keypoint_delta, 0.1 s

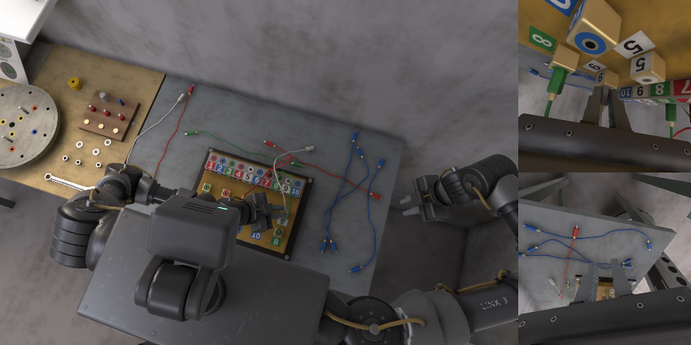R 369 1041 223, -30 95 -3, 11 0 -99, 21. L 25 1160 236, 74 66 16, -20 -1 98, 13. Base. Camera 1238, -4 95 30, 100 4 0

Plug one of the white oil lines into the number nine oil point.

R501501501500499500500499500 L502508500499504487494504513 B500500500
